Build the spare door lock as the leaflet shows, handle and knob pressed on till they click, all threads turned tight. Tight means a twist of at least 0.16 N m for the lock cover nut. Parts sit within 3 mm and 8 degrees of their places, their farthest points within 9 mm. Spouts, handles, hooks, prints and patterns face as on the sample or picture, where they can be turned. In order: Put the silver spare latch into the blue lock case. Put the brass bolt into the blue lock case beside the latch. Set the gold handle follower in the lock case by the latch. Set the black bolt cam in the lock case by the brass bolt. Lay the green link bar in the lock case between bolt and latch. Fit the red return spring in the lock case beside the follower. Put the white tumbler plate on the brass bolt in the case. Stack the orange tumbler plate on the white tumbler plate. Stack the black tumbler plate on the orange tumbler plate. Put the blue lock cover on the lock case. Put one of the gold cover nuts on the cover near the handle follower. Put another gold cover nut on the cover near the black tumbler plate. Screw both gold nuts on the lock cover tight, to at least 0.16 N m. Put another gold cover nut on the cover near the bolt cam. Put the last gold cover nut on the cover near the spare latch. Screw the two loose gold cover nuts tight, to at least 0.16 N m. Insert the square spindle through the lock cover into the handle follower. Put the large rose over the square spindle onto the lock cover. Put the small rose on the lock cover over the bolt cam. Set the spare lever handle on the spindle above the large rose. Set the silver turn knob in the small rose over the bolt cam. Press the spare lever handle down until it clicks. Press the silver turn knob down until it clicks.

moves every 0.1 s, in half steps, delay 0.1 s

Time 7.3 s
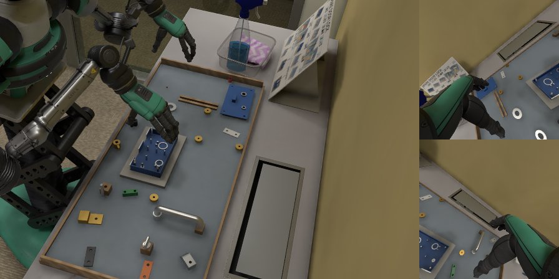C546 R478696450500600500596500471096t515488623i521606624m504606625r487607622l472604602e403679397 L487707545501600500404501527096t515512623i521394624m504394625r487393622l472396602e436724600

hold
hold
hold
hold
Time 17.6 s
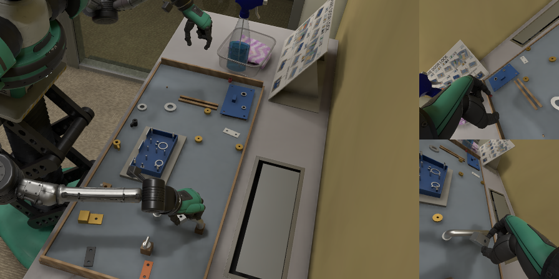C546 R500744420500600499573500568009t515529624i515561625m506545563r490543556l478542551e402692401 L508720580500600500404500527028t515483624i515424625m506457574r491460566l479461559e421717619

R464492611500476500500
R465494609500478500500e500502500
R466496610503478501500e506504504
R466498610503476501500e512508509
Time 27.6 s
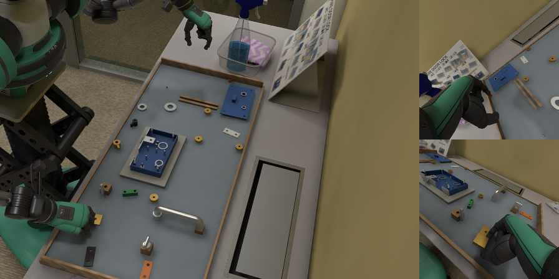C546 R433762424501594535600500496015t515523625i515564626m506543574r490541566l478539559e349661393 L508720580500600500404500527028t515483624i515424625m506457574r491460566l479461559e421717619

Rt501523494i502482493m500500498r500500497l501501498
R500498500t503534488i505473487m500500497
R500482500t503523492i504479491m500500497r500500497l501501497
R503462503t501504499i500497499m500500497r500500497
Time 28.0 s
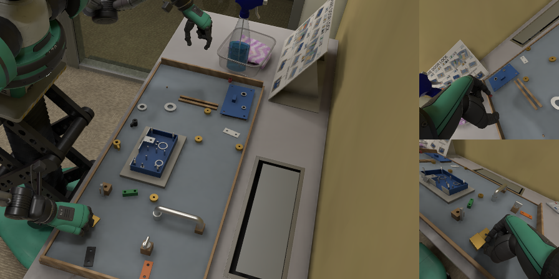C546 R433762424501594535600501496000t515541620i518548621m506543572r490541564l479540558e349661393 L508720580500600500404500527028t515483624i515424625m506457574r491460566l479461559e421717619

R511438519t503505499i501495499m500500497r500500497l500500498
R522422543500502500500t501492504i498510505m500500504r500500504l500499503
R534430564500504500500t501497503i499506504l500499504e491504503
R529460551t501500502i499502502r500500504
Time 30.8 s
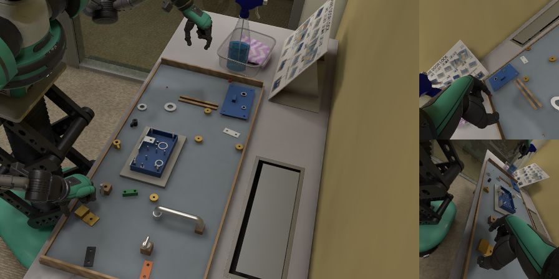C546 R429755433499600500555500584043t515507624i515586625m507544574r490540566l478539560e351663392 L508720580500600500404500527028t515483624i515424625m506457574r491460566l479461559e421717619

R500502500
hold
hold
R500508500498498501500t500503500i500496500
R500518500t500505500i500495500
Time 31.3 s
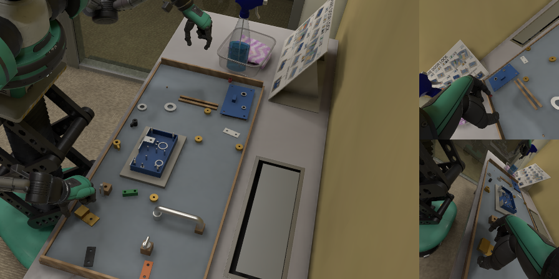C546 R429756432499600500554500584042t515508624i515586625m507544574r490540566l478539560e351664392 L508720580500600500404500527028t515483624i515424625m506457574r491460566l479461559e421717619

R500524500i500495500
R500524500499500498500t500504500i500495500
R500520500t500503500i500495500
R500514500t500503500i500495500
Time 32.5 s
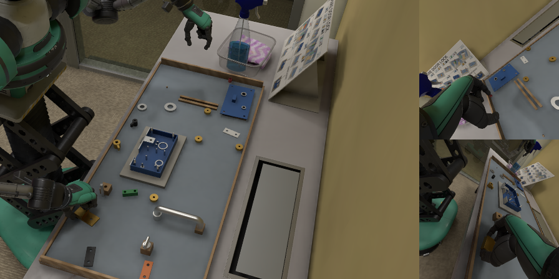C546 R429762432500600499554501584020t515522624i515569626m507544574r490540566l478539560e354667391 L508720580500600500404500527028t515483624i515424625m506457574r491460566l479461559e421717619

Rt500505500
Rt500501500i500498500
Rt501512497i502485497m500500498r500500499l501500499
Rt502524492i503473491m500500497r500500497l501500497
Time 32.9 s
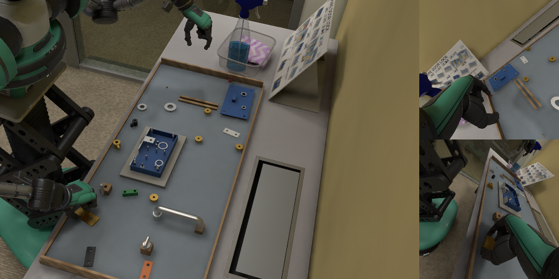C546 R429762432500600499554501584017t515525625i515570626m507544574r490540566l478539560e353667391 L508720580500600500404500527028t515483624i515424625m506457574r491460566l479461559e421717619

R500498500t503533487i505468486m500500497
R500484500i505469487m500500497r500500497l501500497
R501464504500498500500t503533487i506468487m500500497r500500497l501501497
R511436519500496500500m500500497r500500497
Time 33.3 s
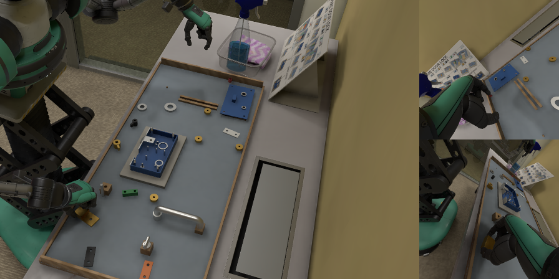C546 R429760432500600499554501584014t516526624i515568625m507544570r490540562l479539556e353667391 L508720580500600500404500527028t515483624i515424625m506457574r491460566l479461559e421717619

R525418538500494500500m500500497r500500497l500500498
R539426560500490500500i506467486m500500497r500500497l500500498
R550446579500486500500
R557466592500484500500m500500497r499501498l500501498
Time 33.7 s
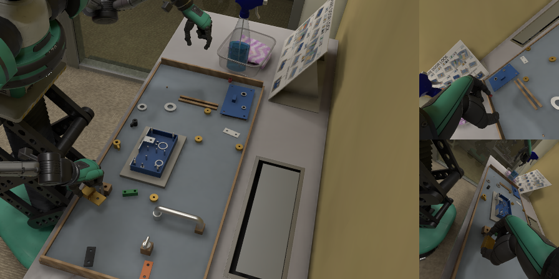C546 R435746442500600499548501588014t516527624i515568625m507544566r491540559l479540553e353665391 L508720580500600500404500527028t515483624i515424625m506457574r491460566l479461559e421717619

R559480596500484500500
R559490598500484500500e600582506
R559496598500484500500m500501499r500501499l500501499e609574518
R559502598500484500500e611566530
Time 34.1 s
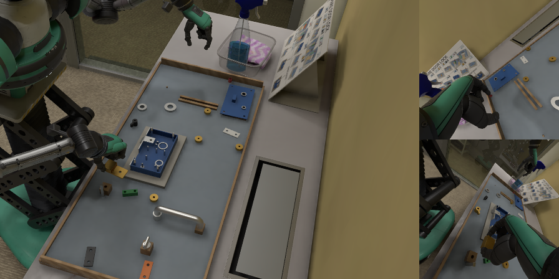C546 R447743461499600499538501593014t516527624i515568625m507544564r490541557l479541552e371682391 L508720580500600500404500527028t515483624i515424625m506457574r491460566l479461559e421717619

R556504595502484499500
R549508582501486497500r500502499
R539514567499490498500
R523524540499494498500
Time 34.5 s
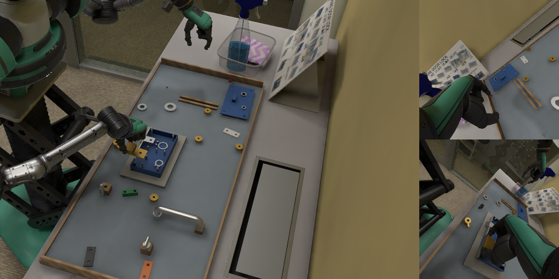C546 R459745479499600499528501596015t515527624i515568625m507545563r490543556l478541551e393695398 L508720580500600500404500527028t515483624i515424625m506457574r491460566l479461559e421717619

R509532520
R502532506
R500524500
R500512500
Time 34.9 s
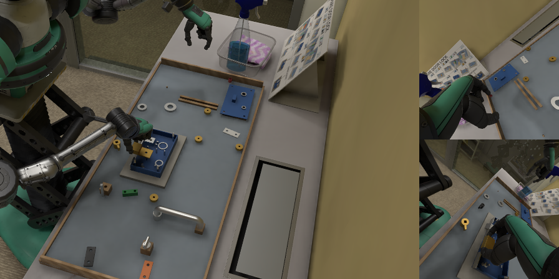C546 R461751484499600499526501596015t515527624i515568625m507545563r490543556l478541551e398699403 L508720580500600500404500527028t515483624i515424625m506457574r491460566l479461559e421717619

hold
R498498501
hold
hold
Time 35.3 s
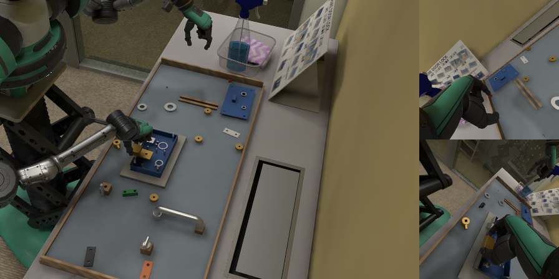C546 R461752484499600499526501596015t515527624i515568625m507545563r490543556l478541551e398700403 L508720580500600500404500527028t515483624i515424625m506457574r491460566l479461559e421717619

hold
R497500499501500497500
R496502499502500493500
R498502501
R500502500
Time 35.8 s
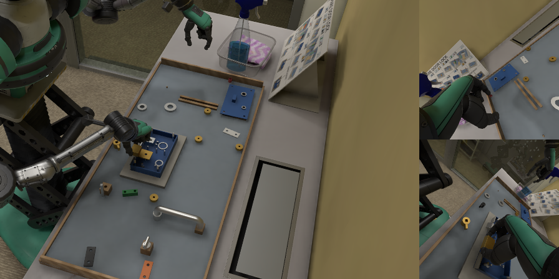C546 R461753483502600500526500596015t515527624i515568625m507545563r490543556l478541551e397700402 L508720580500600500404500527028t515483624i515424625m506457574r491460566l479461559e421717619

R503502501
R501504502
R500506500
R500510500
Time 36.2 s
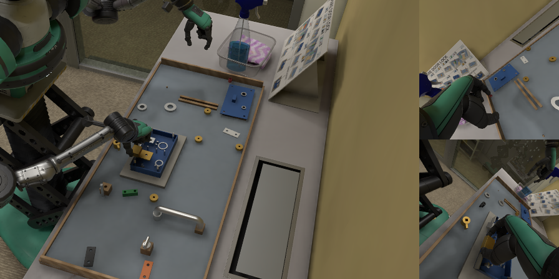C546 R461754484502600500526500596015t516527624i515568625m507545563r490543556l478541551e397700403 L508720580500600500404500527028t515483624i515424625m506457574r491460566l479461559e421717619

R500514500
R497516499
R497514499
R497512499
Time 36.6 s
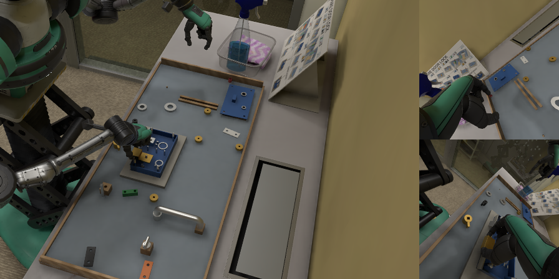C546 R461757483502600500526500596015t515527624i515568625m507545563r490543556l478541551e396701403 L508720580500600500404500527028t515483624i515424625m506457574r491460566l479461559e421717619

hold
hold
R500498500
hold
R500500500t502525492i504474491
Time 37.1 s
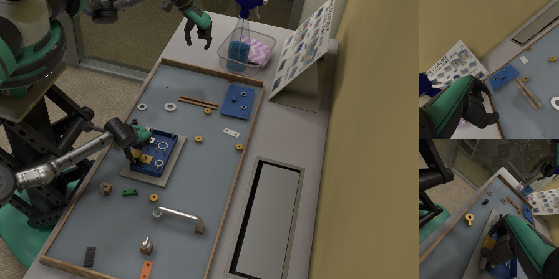C546 R461759483502600500526500596015t515527624i515568625m507545563r490543556l478541551e396702403 L508720580500600500404500527028t515483624i515424625m506457574r491460566l479461559e421717619

Rt500509498i501491498
Rt500499500i500501500
Rt500499500i500501500
Rt500498500i500501500
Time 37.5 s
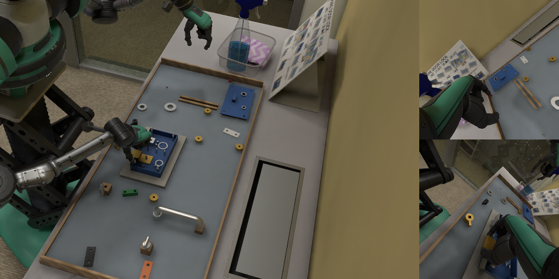C546 R461759483503600500526500596017t515525624i515570626m507545563r490543556l478541551e396702403 L508720580500600500404500527028t515483624i515424625m506457574r491460566l479461559e421717619

Rt500498500i500501500
Rt500494500i500505500m500500502r500499501l500499501
Rm500499506r500499502l501497503
Rt500497500i500502500m500500506r500498506l500498505
Rm499500506r500499504
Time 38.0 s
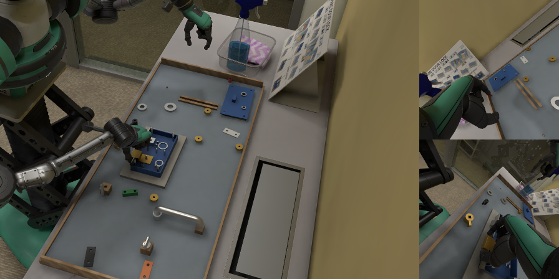C546 R461759483503600500526500596025t515519624i515575626m507544567r490542558l479539553e396702403 L508720580500600500404500527028t515483624i515424625m506457574r491460566l479461559e421717619

Rt500501500m499500505r500499507l500500502
Rm500499504l500501503
R500496500m500500502r500499503
R500484500m500500501r500500501l500500503
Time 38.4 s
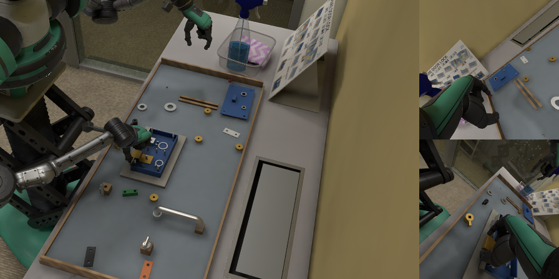C546 R461759483503600500526500596024t515520624i515574626m506543573r490540565l478539557e396702403 L508720580500600500404500527028t515483624i515424625m506457574r491460566l479461559e421717619

R500472500m500500501r500500501
R500468500l501500501
R500474500l501500501
R500486500
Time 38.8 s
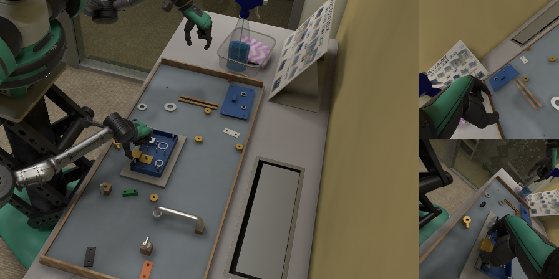C546 R461753483503600500526500596024t515520624i515574626m506543574r490540566l479539559e396701402 L508720580500600500404500527028t515483624i515424625m506457574r491460566l479461559e421717619

hold
hold
R489494510503502509500t500497500i500502500
R477490523505506519500t500492500i500507500
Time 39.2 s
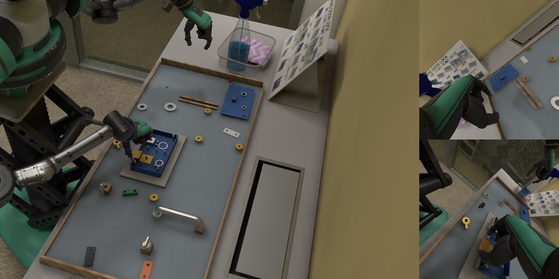C546 R461752484502600500527500596024t515520624i515574626m506543574r490540566l479539560e396700402 L508720580500600500404500527028t515483624i515424625m506457574r491460566l479461559e421717619

R459496540510510533500
R447506553514512544500e516514515
R450512548513512542500
R463514537509510531500
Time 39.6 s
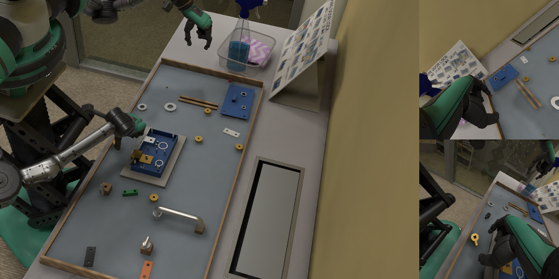C546 R451752493477597508533500594035t515512624i515581626m506543574r490540566l479539560e399702405 L508720580500600500404500527028t515483624i515424625m506457574r491460566l479461559e421717619

R477518519506506517500
R490518508
R498510501
hold
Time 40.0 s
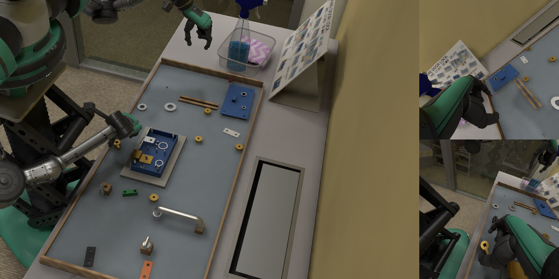C546 R446755497467594513537500593035t515512624i515581626m506543574r490540566l479539560e399705407 L508720580500600500404500527028t515483624i515424625m506457574r491460566l479461559e421717619

R502500499
hold
R500502500t500504500i500497500
R500508500t500506500i500495500
R499516498t500506500
R499522498t500504500i500494500
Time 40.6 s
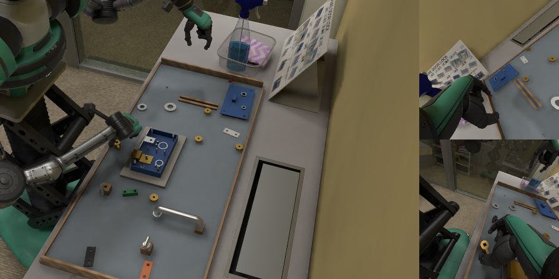C546 R447756497468594513537500593032t515514624i515580626m506543574r490540566l479539560e399705407 L508720580500600500404500527028t515483624i515424625m506457574r491460566l479461559e421717619

R499524498t500504500i500494500
R500520500t500504500i500494500
R500516500t500504500i500494500
Rt500504500i500494500
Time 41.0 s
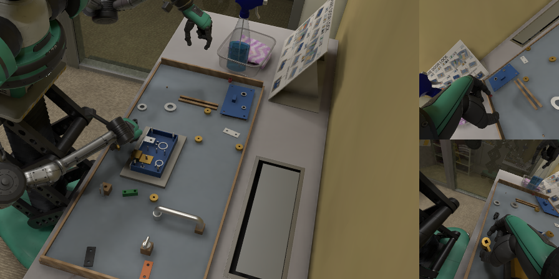C546 R447761496468594513537500593022t515521624i515572626m506543574r490540566l479539560e398707408 L508720580500600500404500527028t515483624i515424625m506457574r491460566l479461559e421717619

Rt500504500i500494500
Rt500504500i500494500
Rt499505500i500494500
Rt500505500i500499500
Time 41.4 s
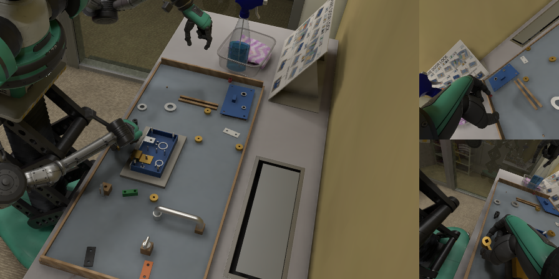C546 R447762496468594513537500593014t515525625i515565626m506543574r490540566l479539560e398707408 L508720580500600500404500527028t515483624i515424625m506457574r491460566l479461559e421717619

Rt500505500i500500499
Rt500506498i501491497m500500499r500500499l500500499
Rt501509497i502485496m500500497r500500497l500500497
Rl501500497
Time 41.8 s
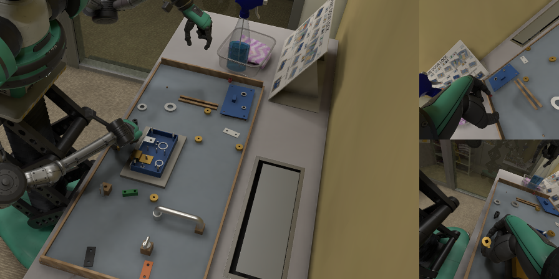C546 R447762496468594513537500593010t515529625i515563626m506544574r490540566l479539560e398707408 L508720580500600500404500527028t515483624i515424625m506457574r491460566l479461559e421717619

Rt501511497i502488497m500500497r500500497
Rt501512497m500500497r500500497l501501498
Rm500500497l500500498
R500496500t501513497m500500497r500500497l500500498
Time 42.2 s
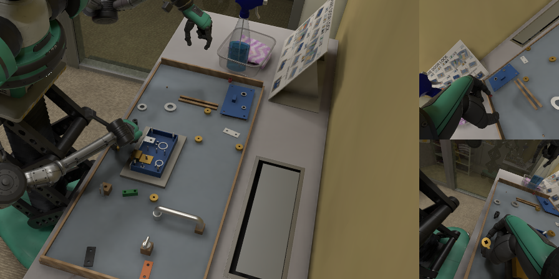C546 R447762496468594513537500593010t515527624i516560626m506544571r490540563l479539557e398707408 L508720580500600500404500527028t515483624i515424625m506457574r491460566l479461559e421717619

R500484500i501488496m500500497r500500497l500500498
R502468499500504500500i502487496m500500497l500501498
R508450499500514500500t501514496m500500497r500501497l500501498
R516440496500528500500i502487495m500500497l500501498
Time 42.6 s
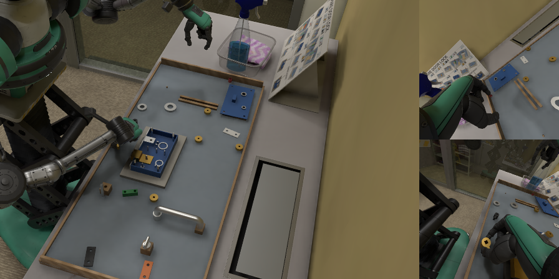C546 R447759496468594513538500593009t515528624i515560626m506544566r491540559l479540553e398706407 L508720580500600500404500527028t515483624i515424625m506457574r491460566l479461559e421717619

R524448495500544500500t502516495i502485494m500501498
R530468495500558500500t502518495i502483494m500501498r499501499l500501499
R533486496500566500500t502519494i503482493
R533494496500568500500r499501499
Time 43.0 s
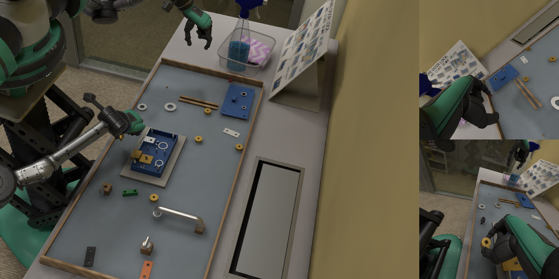C546 R452749496473594522563500577009t515528624i515560625m507545563r490541557l478541551e395703403 L508720580500600500404500527028t515483624i515424625m506457574r491460566l479461559e421717619

R533498496500568500500r500502499
R533498498500568500500
R534500500500568500500
R533500498500568500500e503538526
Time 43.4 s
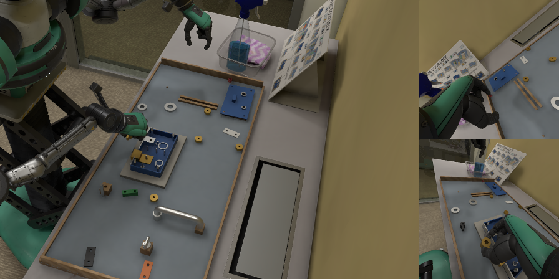C546 R459749495486594532592501539009t515528624i515560625m507545562r490543556l478542551e391706404 L508720580500600500404500527028t515483624i515424625m506457574r491460566l479461559e421717619

R533500498500568500500e511542536
R534500500500568500500e517548547
R534498500500570500500e521550558
R532500501500570500500e529548566
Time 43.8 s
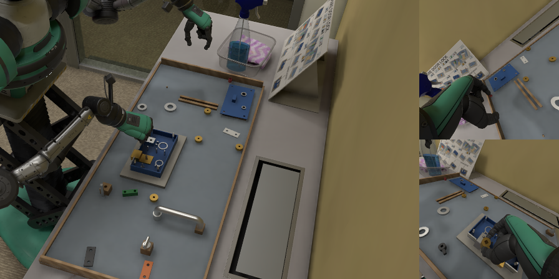C546 R467749495503594535600500491009t515528624i515560625m507545562r490543556l478542551e393715411 L508720580500600500404500527028t515483624i515424625m506457574r491460566l479461559e421717619

R532500501498568501500
R533500503498568501500
R533500503498568501500
R531504504499564503500e541524583
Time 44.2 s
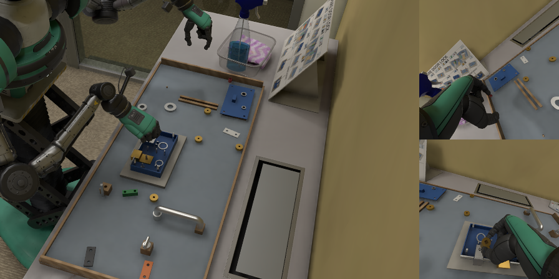C546 R475748495520593530583500444009t515528624i515560625m507545562r490543556l478542551e399724425 L508720580500600500404500527028t515483624i515424625m506457574r491460566l479461559e421717619

R527506503499556503500e537514572
R522510503498544501500e528508558
R515520501500530500500e513508540
R509530501500518500500e502506523
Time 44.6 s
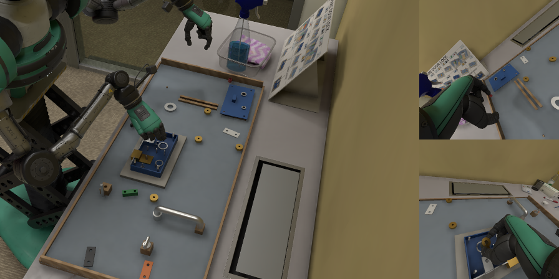C546 R481750494529594519554501416009t515528624i515560625m507545562r490543556l478542551e406728440 L508720580500600500404500527028t515483624i515424625m506457574r491460566l479461559e421717619

R502530499
R500522500
R500512500
hold
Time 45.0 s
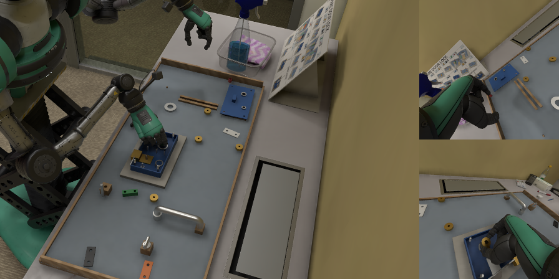C546 R483756494530594517547501412009t515528624i515560625m507545562r490543556l478542551e406729443 L508720580500600500404500527028t515483624i515424625m506457574r491460566l479461559e421717619

hold
hold
R498504501497502499500
R496508501
R496508501
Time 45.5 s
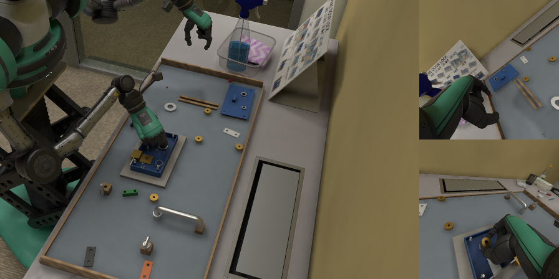C546 R483756494531594516547500412009t515528624i515560625m507545562r490543556l478542551e405729443 L508720580500600500404500527028t515483624i515424625m506457574r491460566l479461559e421717619

R497506499
R499504498
R499504498500502500500
R500504500
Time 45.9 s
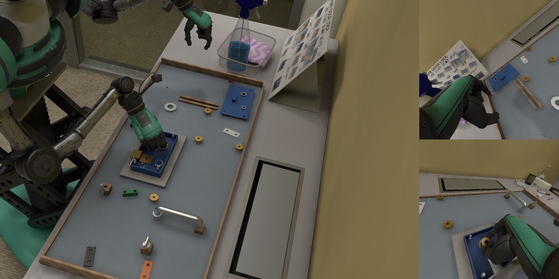C546 R482758494531594516546499411009t515528624i515560625m507545562r490543556l478542551e405729444 L508720580500600500404500527028t515483624i515424625m506457574r491460566l479461559e421717619

hold
hold
hold
hold
hold
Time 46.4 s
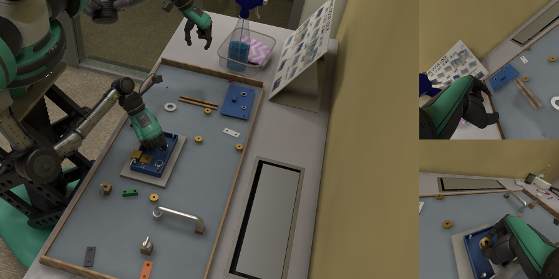C546 R482759494531594515546499411009t515528624i515560625m507545562r490543556l478542551e405729444 L508720580500600500404500527028t515483624i515424625m506457574r491460566l479461559e421717619

R498500501
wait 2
R499500498
hold
Rt501514496i502486495
Rt501505499i501495499
